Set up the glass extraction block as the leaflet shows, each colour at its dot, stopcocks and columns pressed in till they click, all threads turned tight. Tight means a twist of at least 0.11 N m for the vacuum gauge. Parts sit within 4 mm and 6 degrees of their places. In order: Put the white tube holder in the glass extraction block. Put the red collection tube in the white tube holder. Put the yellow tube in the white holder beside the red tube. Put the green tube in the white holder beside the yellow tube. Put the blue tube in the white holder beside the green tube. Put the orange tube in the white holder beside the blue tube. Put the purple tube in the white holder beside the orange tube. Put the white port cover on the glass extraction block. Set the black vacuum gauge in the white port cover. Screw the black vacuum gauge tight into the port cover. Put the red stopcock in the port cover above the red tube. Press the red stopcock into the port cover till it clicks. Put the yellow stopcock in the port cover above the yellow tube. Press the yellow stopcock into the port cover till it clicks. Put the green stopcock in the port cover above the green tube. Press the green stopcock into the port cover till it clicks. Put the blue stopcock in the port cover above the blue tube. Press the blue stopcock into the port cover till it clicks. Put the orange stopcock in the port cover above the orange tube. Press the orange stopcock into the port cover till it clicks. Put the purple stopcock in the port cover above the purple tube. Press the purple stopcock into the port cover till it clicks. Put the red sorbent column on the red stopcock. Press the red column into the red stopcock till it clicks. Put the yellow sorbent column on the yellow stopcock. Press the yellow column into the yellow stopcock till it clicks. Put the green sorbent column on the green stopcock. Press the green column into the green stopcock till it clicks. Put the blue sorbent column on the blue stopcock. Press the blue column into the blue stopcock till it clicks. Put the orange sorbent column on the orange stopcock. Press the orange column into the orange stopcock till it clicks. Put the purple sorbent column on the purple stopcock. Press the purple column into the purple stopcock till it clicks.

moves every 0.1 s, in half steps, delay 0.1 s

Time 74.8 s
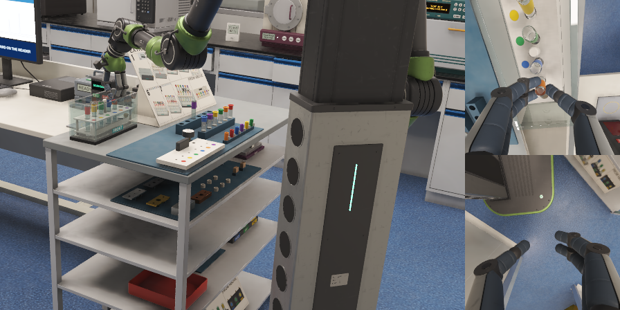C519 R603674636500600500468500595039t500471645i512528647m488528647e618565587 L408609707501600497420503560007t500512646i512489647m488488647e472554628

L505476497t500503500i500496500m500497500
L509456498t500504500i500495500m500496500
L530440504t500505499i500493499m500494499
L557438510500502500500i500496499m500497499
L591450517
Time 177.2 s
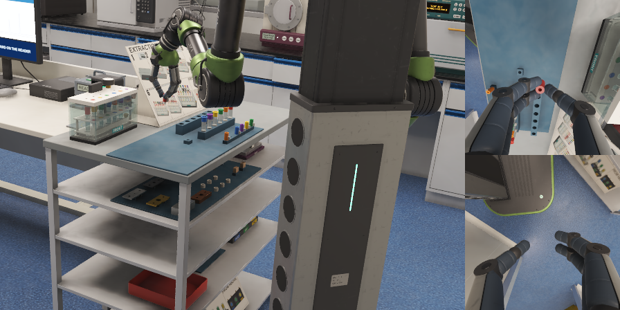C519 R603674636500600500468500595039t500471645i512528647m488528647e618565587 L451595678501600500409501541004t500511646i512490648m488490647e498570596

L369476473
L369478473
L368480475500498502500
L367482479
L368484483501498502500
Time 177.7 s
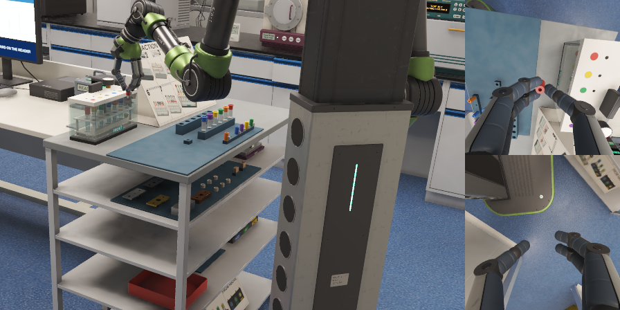C519 R603674636500600500468500595039t500471645i512528647m488528647e618565587 L425591673501600500408501540004t500511646i512490648m488490647e489568603

L369488489501498502500
L381494497
L398500503
L433510506
L462516505
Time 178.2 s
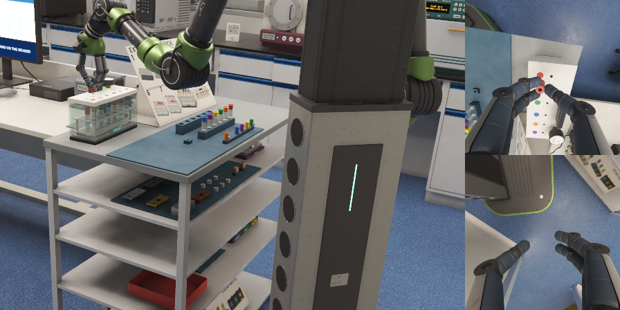C519 R603674636500600500468500595039t500471645i512528647m488528647e618565587 L397590672501600500408501539003t500511646i512490648m488490647e474563610

L487514503
hold
hold
hold
hold
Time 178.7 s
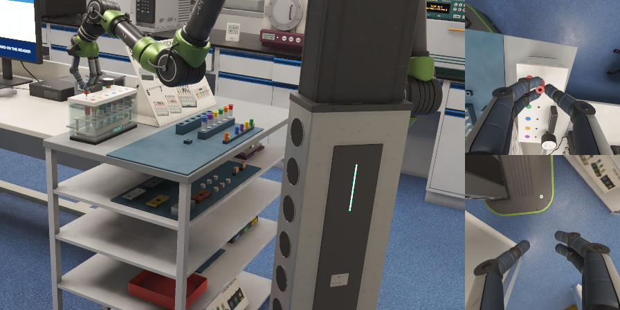C519 R603674636500600500468500595039t500471645i512528647m488528647e618565587 L393592673500600500408500539003t500511646i512490648m488490647e472561611

hold
hold
L504498499
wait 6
L498504500498500493500
L496508501495500488500
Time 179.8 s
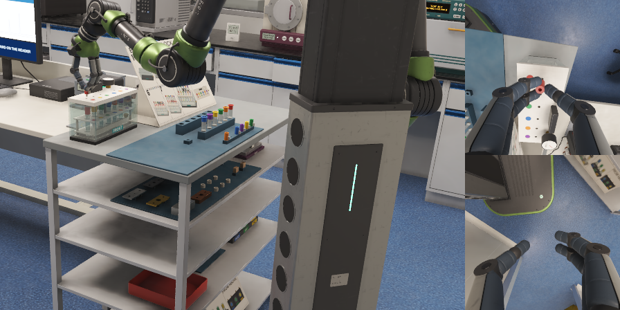C519 R603674636500600500468500595039t500471645i512528647m488528647e618565587 L394592673500600500408500539003t500511646i512490648m488490647e472561611

L496510501
L498510500
L500510498
L502510499500500500500
hold
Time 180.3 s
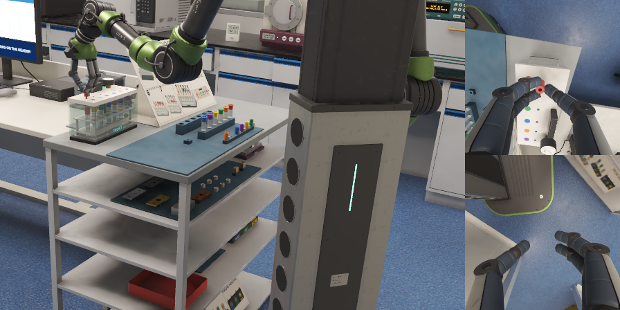C519 R603674636500600500468500595039t500471645i512528647m488528647e618565587 L393594673505600498408506539003t500511646i512490648m488490647e469560613

hold
hold
Lt500497499
Lt500499499i500501499m500501499
Lt500502500i500498499m500498499
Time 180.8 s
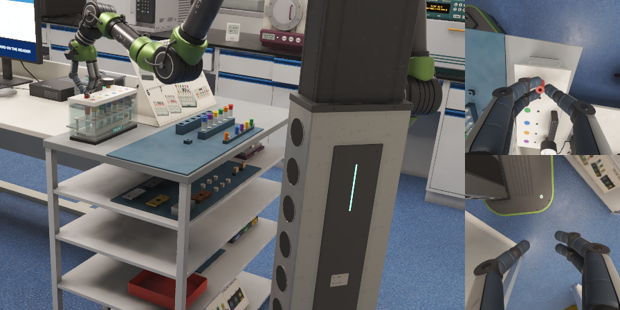C519 R603674636500600500468500595039t500471645i512528647m488528647e618565587 L393595673505600497408506539003t500511646i512490648m488490647e469560613

Lt500504500i500496499m500496499
Lt500504500i500496500m500496500
Li500496500m500496500
hold
Li500499500m500499500
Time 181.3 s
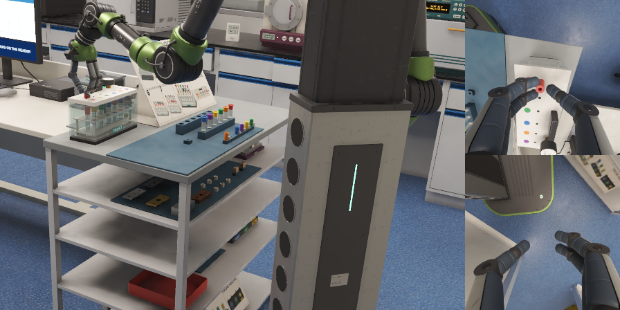C519 R603674636500600500468500595039t500471645i512528647m488528647e618565587 L393595673505600498408506539011t500515646i512487647m488487647e470560613

L502496499
L502486499
L503476497
L509472496501498502500
L517476492503496505500
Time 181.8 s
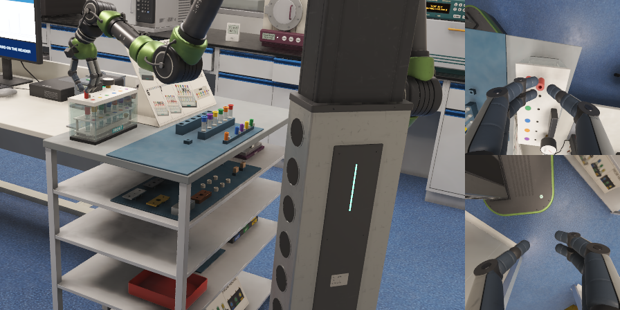C519 R603674636500600500468500595039t500471645i512528647m488528647e618565587 L393593673505600498408506539013t500516646i512485647m488485647e469560613

L526486488502496507500m500501500
L530492487504494509500
L525498490
hold
L505498497
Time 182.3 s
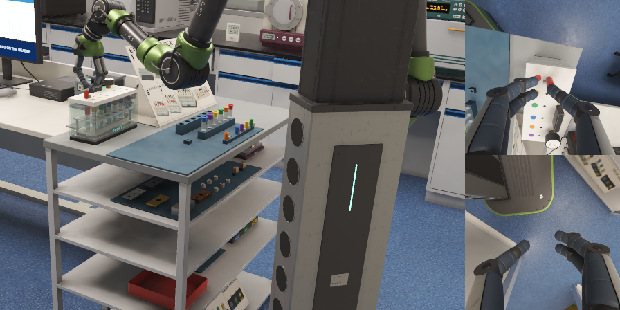C519 R603674636500600500468500595039t500471645i512528647m488528647e618565587 L397591671500600500407500536013t500516646i512485647m488486647e474563610

hold
hold
L502498500500490500500
L502498500500480500500
L503498503500472500500
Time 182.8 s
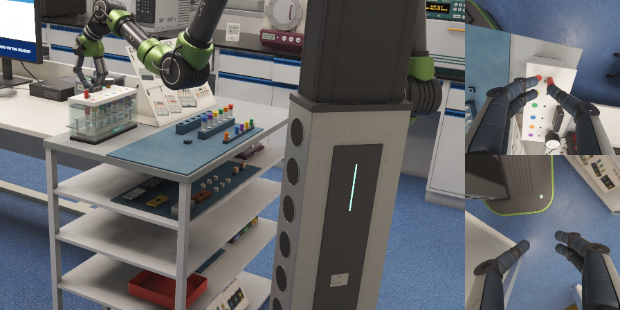C519 R603674636500600500468500595039t500471645i512528647m488528647e618565587 L398591671500600500406500533013t500516646i512485647m488486647e474563610

L503498503500468500500
L503498503500468500500
L502498500500472502500
L502498500500482502500
hold
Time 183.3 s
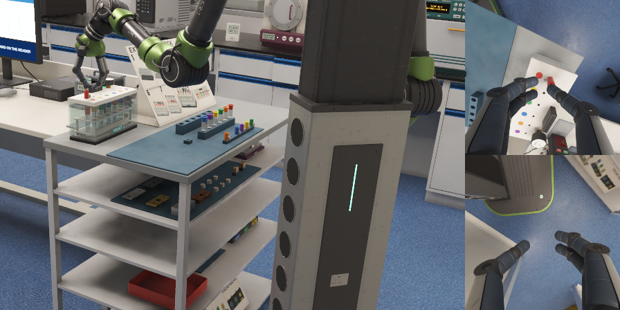C519 R603674636500600500468500595039t500471645i512528647m488528647e618565587 L398591672500600500401500512013t500516646i512485647m488486647e474562612

hold
hold
L502506499
L503512497
L501512496500512500500
L501506494500524500500
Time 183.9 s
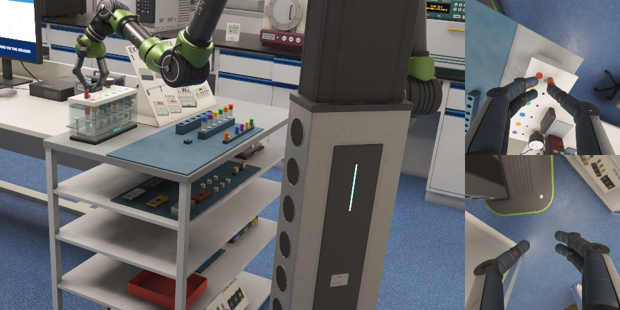C519 R603674636500600500468500595039t500471645i512528647m488528647e618565587 L398592672500600500401500510013t500515645i512485647m488486647e474562612

L501504494500534500500
L502504492500536498500
L500504494500538498500
L500504494500536498500
L501504494500526500500t500501501
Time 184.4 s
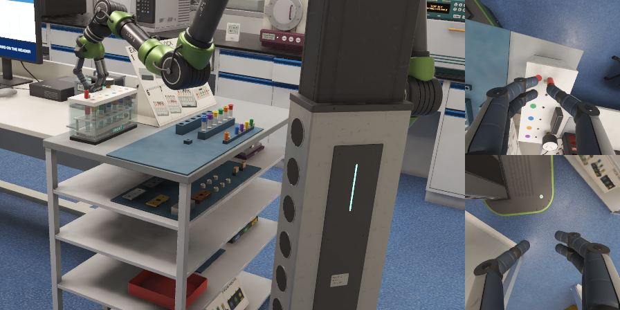C519 R603674636500600500468500595039t500471645i512528647m488528647e618565587 L397592671500600500406500533012t500515645i512485647m488486647e475563610

Lt500502501
hold
hold
L502508499t500502501
L502512499
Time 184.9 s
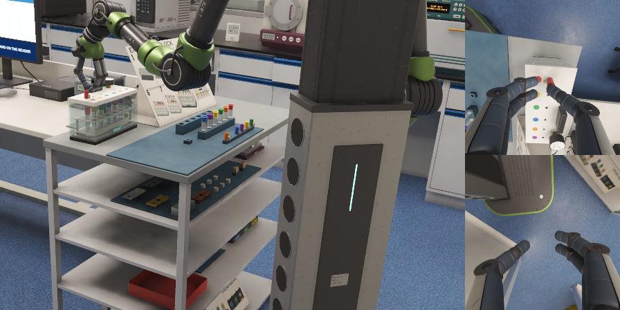C519 R603674636500600500468500595039t500471645i512528647m488528647e618565587 L397592671499600500409499541012t500515645i512485647m488486647e475563609

L503518497
L503522497t500503501
L503524497
hold
Lt500504502
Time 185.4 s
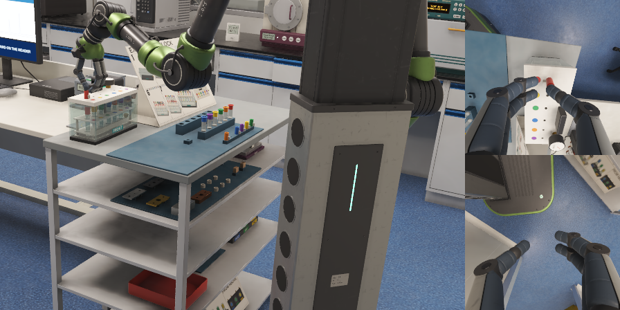C519 R603674636500600500468500595039t500471645i512528647m488528647e618565587 L397593671498600501409498541012t500514644i512485647m488486647e475563609

hold
Lt500505503
L505518497t500508503i500498500m500498500
L505504497
L507490498t500509503
L519480505t500508503
L538476514t500507502
L572482526t500499499
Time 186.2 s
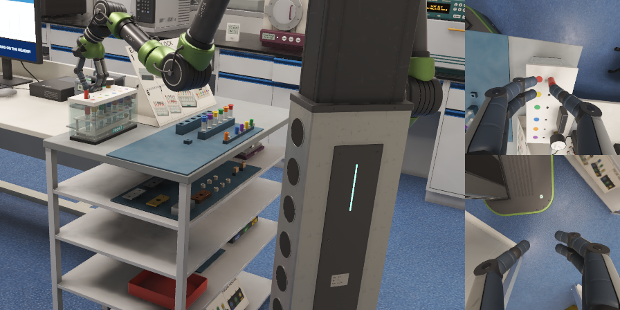C519 R603674636500600500468500595039t500471645i512528647m488528647e618566587 L398592671499600500409499541019t500520646i512483647m488484647e475563609

L600492536t500496498
L621502543t500495498
L628508549
L630514550
L630516550
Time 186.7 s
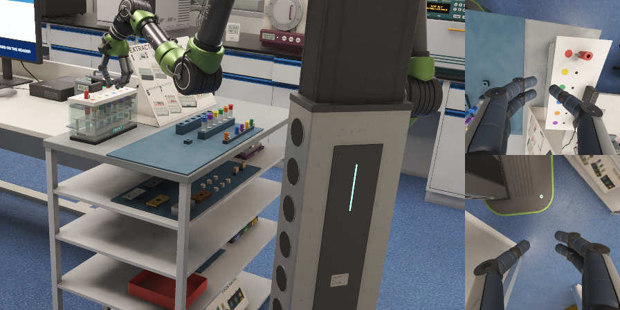C519 R603674636500600500468500595039t500471645i512528647m488528647e618565587 L418590679499600500409499541018t500519645i512483647m488484647e484566608

L628518549500502498500
L628518547
R500500498 L628520547
L628522547
L628524549
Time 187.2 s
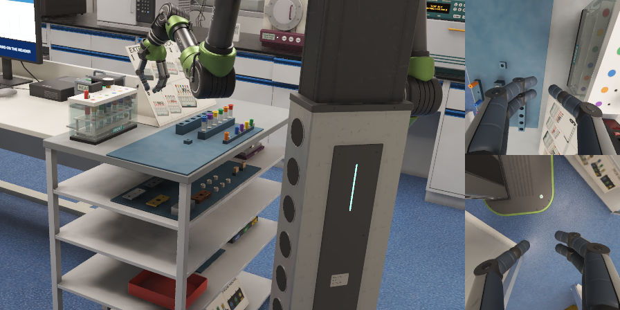C519 R603674636500600500468500595039t500471645i512528647m488528647e618565587 L445594690500600500409500542018t500518645i512483647m488484647e493568607

L626524549
L626524549
L626526549
L626528547
L626530547
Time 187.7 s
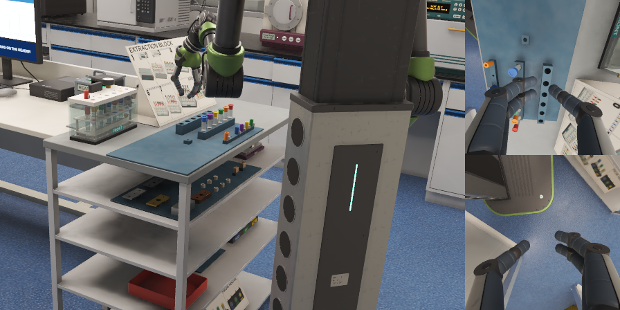C519 R603674636500600500468500595039t500471645i512528647m488528647e618565587 L472600701500600500409500542018t500518645i512483647m488484647e500567611

L626532549
L624534546500502500500
L624536546
L621540545
L617544544
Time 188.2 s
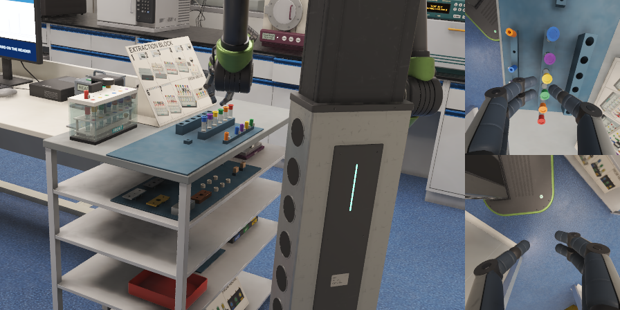C519 R603674636500600500468500595039t500471645i512528647m488528647e618565587 L496606710499600500409500542018t500518645i512483647m488484647e507564619

L607550542
L583550531
L557546521
L529530507
hold
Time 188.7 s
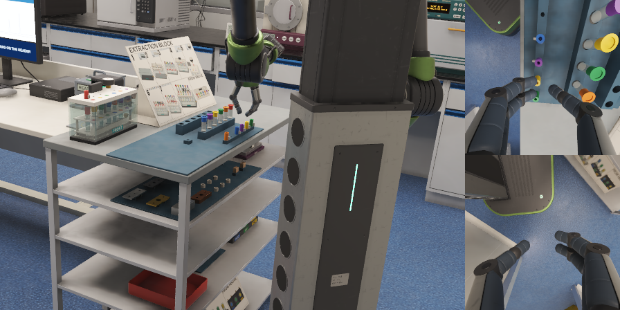C519 R603674636500600500468500595039t500471645i512528647m488528647e618565587 L519617720499600500410499543018t500518645i512483647m488484647e515559628

hold
hold
hold
hold
L497500497
hold
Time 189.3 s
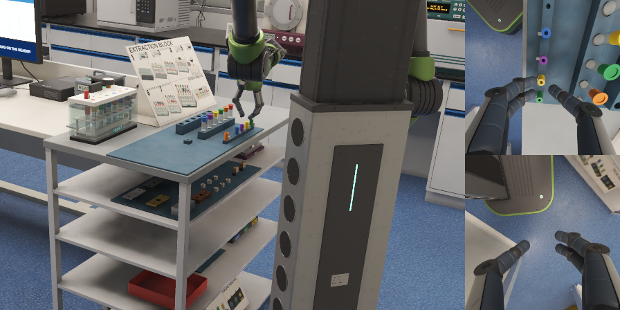C519 R603674636500600500468500595039t500471645i512528647m488528647e618565587 L521619720500600500410500543018t500518645i512483647m488484647e515559629

hold
hold
L499498498
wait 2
L499512498
L499524498
L499532498
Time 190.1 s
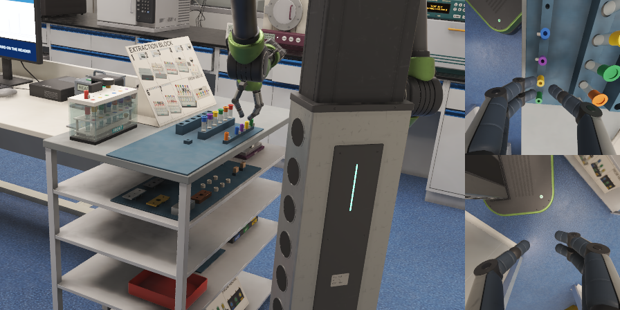C519 R603674636500600500468500595039t500471645i512528647m488528647e618565587 L521620720500600500410500543018t500518645i512483647m488484647e515559629

L500532498
L500522498
hold
hold
hold
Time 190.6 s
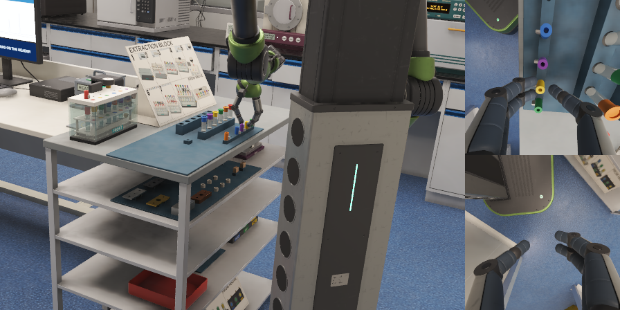C519 R603674636500600500468500595039t500471645i512528647m488528647e618565587 L521626720500600500410500543018t500518645i512483647m488484647e515558629

Lt500496500i500505500m500504500
Lt500495500m500505500
Li500506500m500505500
Lt500495500i500506500m500505500
Lt500495500i500506500m500505500
Lt500500501i500506500m500505500
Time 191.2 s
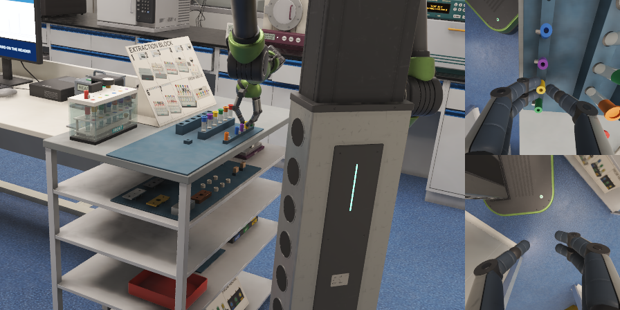C519 R603674636500600500468500595039t500471645i512528647m488528647e618565587 L521626720500600500410500543006t500513646i512490647m488489647e515558629

Lt500501500i500506499m500506500
Lt500497499i500503499m500502499
L499496498i500502498
L499478498
L497456497
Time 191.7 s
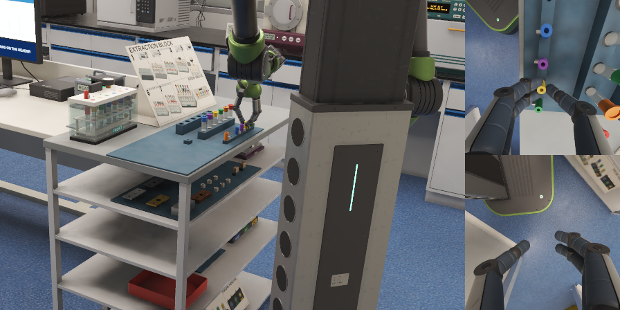C519 R603674636500600500468500595039t500471645i512528647m488528647e618565587 L521625720500600500410500543004t500513646i512492647m488491647e515558629

L481432493
L462422486
L432420476
L407428468
L390438464
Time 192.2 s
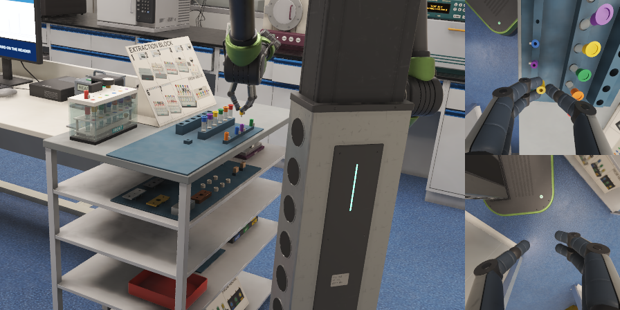C519 R603674636500600500468500595039t500471645i512528647m488528647e618565587 L514611718500600500410500543004t500512646i512491647m488491647e513560626

L380448461498498500500
L378454461
L376460460500498500500
L375464458
L375468458
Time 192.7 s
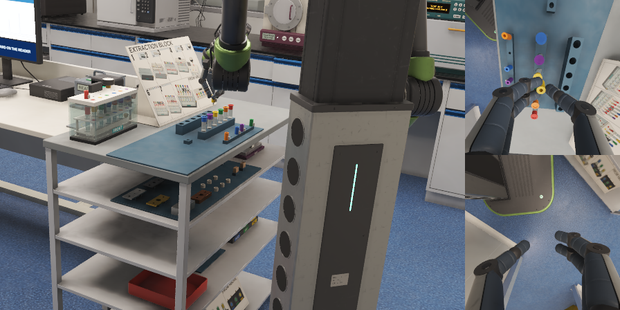C519 R603674636500600500468500595039t500471645i512528647m488528647e618565587 L488601710501600500409501542004t500512646i512491647m488491647e504564619

L375470458
L374472460500498502500
L373474457
L372476459
L373478457
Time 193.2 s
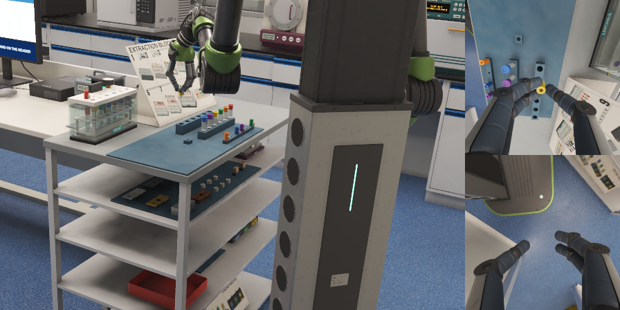C519 R603674636500600500468500595039t500471645i512528647m488528647e618565587 L461595701500600500409500541004t500512646i512491647m488491647e497566614

L373478457500498500500
L373480457
L373482457
L373484457
L372484459
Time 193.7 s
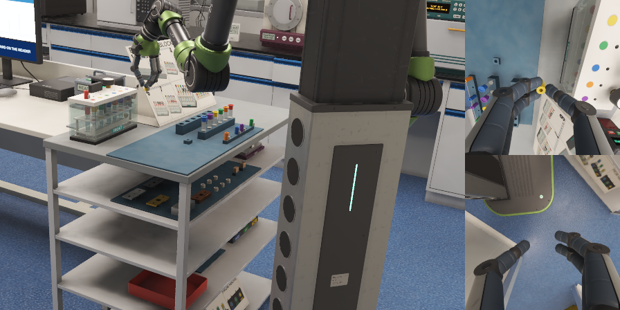C519 R603674636500600500468500595039t500471645i512528647m488528647e618565587 L434591693501600500409501540004t500512646i512491647m488491647e488565614

L372486459500498502500
L374490460
L378496459
L388502461
L415512470
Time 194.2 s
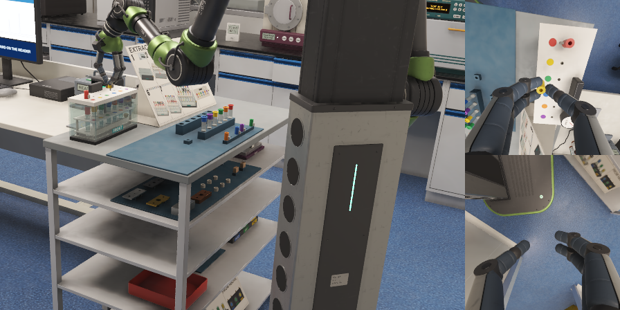C519 R603674636500600500468500595039t500471645i512528647m488528647e618565587 L407589684501600499408501540004t500512646i512491647m488491647e477562615

L443516479
L472514489
hold
hold
hold
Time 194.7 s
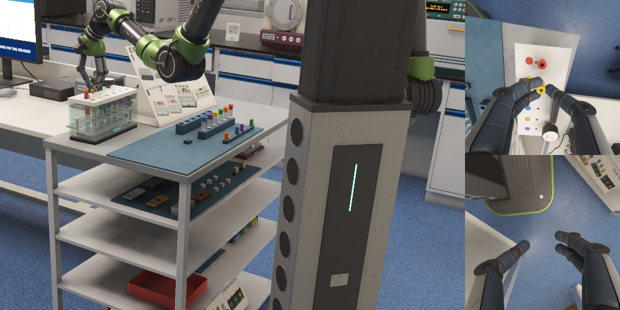C519 R603674636500600500468500595039t500471645i512528647m488528647e618565587 L396592681500600500408500540004t500512646i512491647m488491647e471560615

hold
hold
hold
L504498499
hold
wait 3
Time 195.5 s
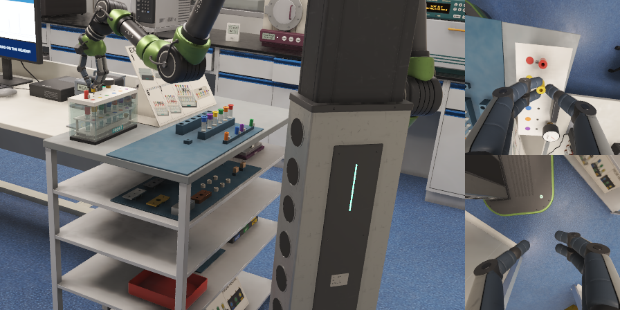C519 R603674636500600500468500595039t500471645i512528647m488528647e618565587 L397592681500600500408500540004t500512646i512491647m488491647e472560615

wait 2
L503504497506500501500
L503508497512500503500
L503510495
L501508496
L500508498
L502510500
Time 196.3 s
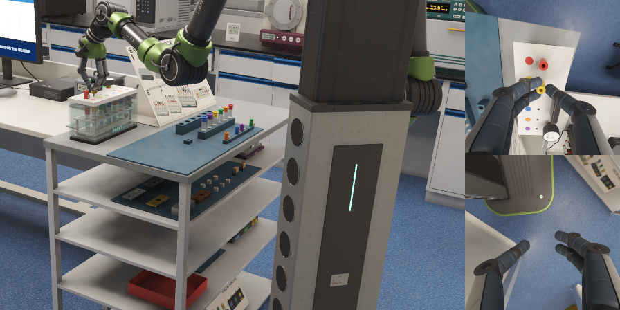C519 R603674636500600500468500595039t500471645i512528647m488528647e618565587 L397594681499600505408497540004t500512646i512491647m488491647e473561613

L502508499
hold
hold
hold
hold
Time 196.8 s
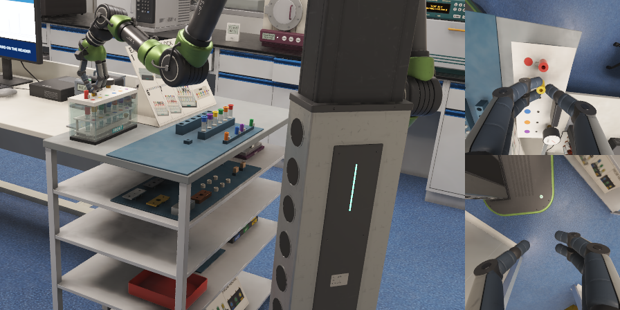C519 R603674636500600500468500595039t500471645i512528647m488528647e618565587 L397595681499600505408497540004t500512646i512492647m488491647e474561613

Lt500499499i500500499m500500499
Lt500501499i500497499m500497499
Lt500503500i500495500m500495500
Lt500503500i500495500
Li500495500m500496500
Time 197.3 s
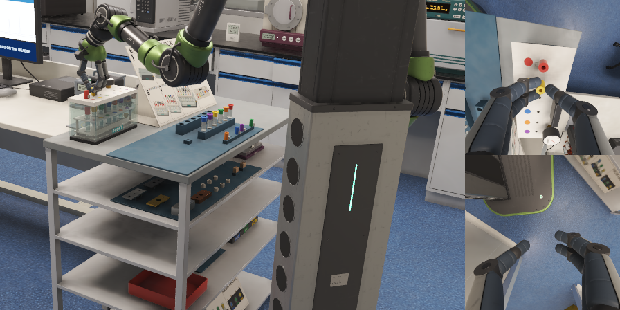C519 R603674636500600500468500595039t500471645i512528647m488528647e618565587 L397595681499600505408497540007t500513645i512489646m488488646e474562613

L502496499i500498500m500498500
L502486499
L502476499
L507472498
L514476495496500499500
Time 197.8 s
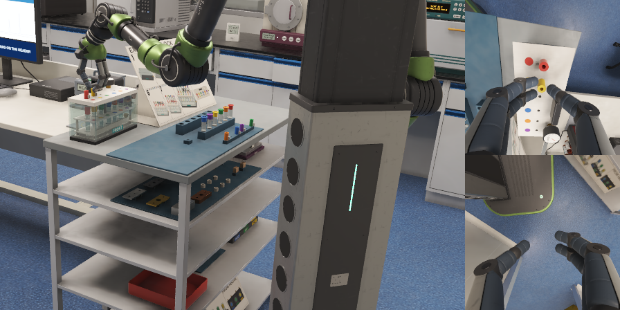C519 R603674636500600500468500595039t500471645i512528647m488528647e618565587 L397595681499600505408497540013t500515646i512485646m488485647e473561613

L523486491492500498500
L526492488490498498500
L521496491
hold
hold
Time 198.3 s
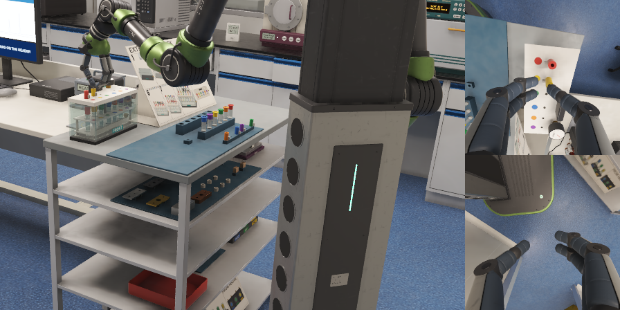C519 R603674636500600500468500595039t500471645i512528647m488528647e618565587 L401591679500600500408500539013t500515646i512485646m488485647e474562613

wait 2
L502506499
L502514499
L502518499
L502516499
L503520497
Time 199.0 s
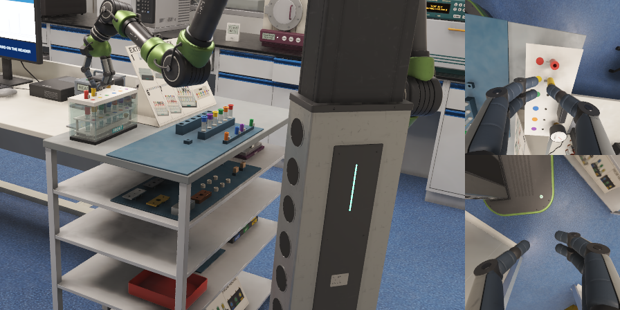C519 R603674636500600500468500595039t500471645i512528647m488528647e618565587 L401592679500600500408500539013t500515645i512485646m488485647e475562613

L503524497t500502501
hold
Lt500504502
hold
Lt500506503
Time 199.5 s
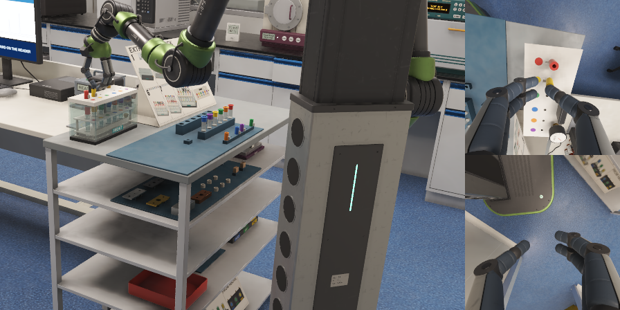C519 R603674636500600500468500595039t500471645i512528647m488528647e618565587 L401593679498600501408498539010t500513644i512485646m488485647e475562613

hold
L505518497t500509503i500498500m500498500
L505504497t500510503
L509490498m500499500
L525482506t500509503
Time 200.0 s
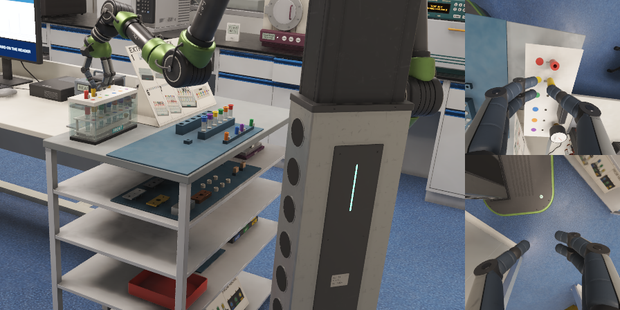C519 R603674636500600500468500595039t500471645i512528647m488528647e618566587 L401593679499600501408499539015t500516645i512484646m488484647e475562613

L545478518499498498500
L579482530500496498500t500499500
L608492540500494500500t500495499
L625500544500494500500t500495498
L630508548500494500500
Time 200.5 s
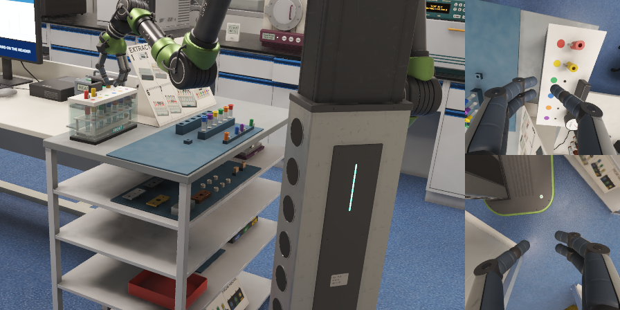C519 R603674636500600500468500595039t500471645i512528647m488528647e618565587 L415590685500600500407500537020t500520647i512483646m488484647e479563613

L630514550500492500500t500498499
L627518551500492500500
L628520549500492498500
L628520549500494498500
L630522550500494498500
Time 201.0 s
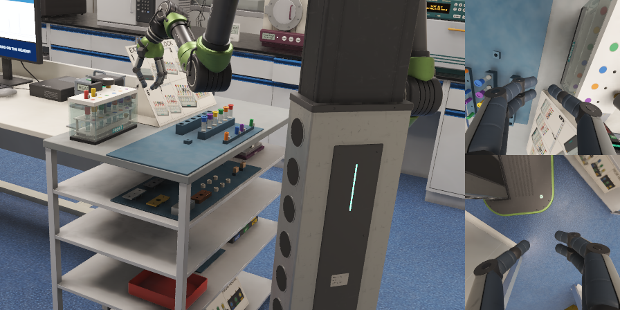C519 R603674636500600500468500595039t500471645i512528647m488528647e618565587 L442594696500600500405500531017t500518645i512483646m488484647e490565614

L628524549500494500500
L628524549500492500500
L628524549500492500500
L628526549500492498500
L626528547500494498500
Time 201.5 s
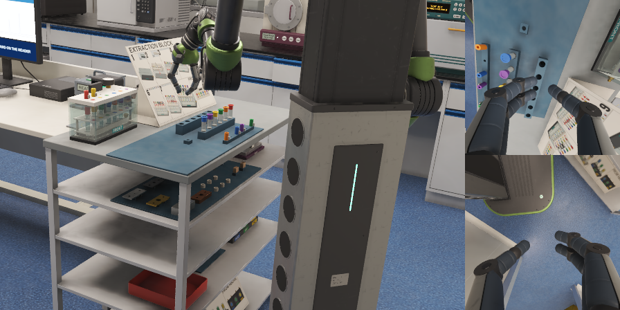C519 R603674636500600500468500595039t500471645i512528647m488528647e618565587 L469599707499600500404499526017t500518645i512483646m488484647e498564618

L626530547500494498500
L626530547500494500500
L626532549500494500500
L624534548500494500500
L624536548500494498500
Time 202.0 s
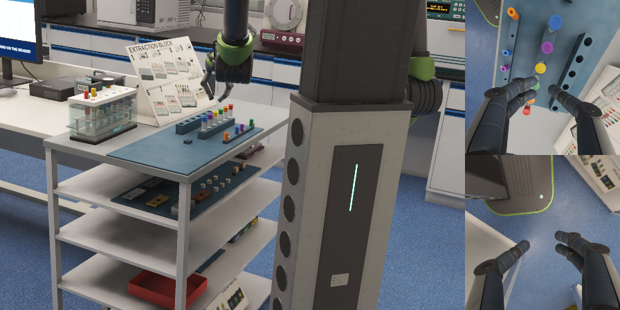C519 R603674636500600500468500595039t500471645i512528647m488528647e618565587 L496606717499600500402499522017t500518645i512483646m488484647e506561627

L623538546500492498500
L615542544
L604544539502494499500
L576544527
L547540516
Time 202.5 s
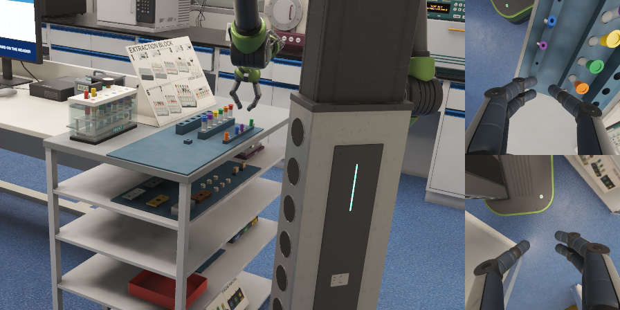C519 R603674636500600500468500595039t500471645i512528647m488528647e618565587 L521615727500600500401500517017t500518645i512483646m488484647e517551640

L521528505500498500500
hold
hold
hold
hold
hold
